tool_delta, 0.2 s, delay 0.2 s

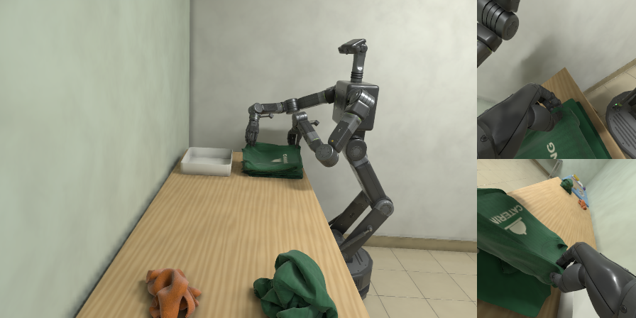R 119 537 2096, -4 100 -4, -8 -4 -100, 3, tips 16 41 123, 16 60 126, 3 57 125, -13 52 122, -27 53 110. L 375 537 2084, 0 100 4, -1 4 -100, 0, tips 16 -46 122, 25 -59 126, 3 -58 126, -13 -51 122, -27 -53 109. Base. Camera 678, 1 29 96, 100 -5 0

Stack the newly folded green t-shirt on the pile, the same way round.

R499455532501503500497t504533482i504476490m502491496r500500500l500500500 L501458535499499500500t504470482i495523490m501512494r500500500l500500500 B500500500
